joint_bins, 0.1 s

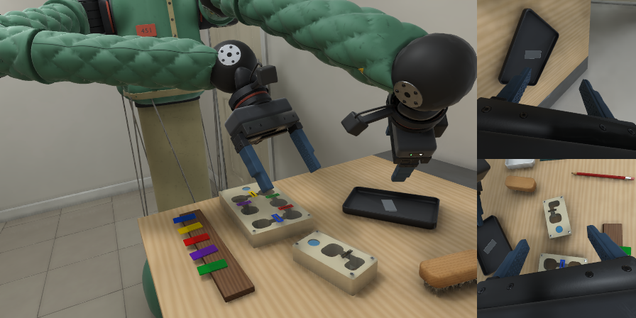R joints 80 17 -94 84 -131 58 -122, 945 124 133, 58 23 -79, 37 -93 0, 95. L joints 91 -15 126 41 29 99 46, 938 326 129, -62 33 -71, -63 34 70, 80. Torso joints 743. Camera 1385 -62 328, -92 22 -33, 26 96 -10

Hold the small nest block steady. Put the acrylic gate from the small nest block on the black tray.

129 128 128 129 128 129 128 220 129 128 127 129 128 129 127 188 128
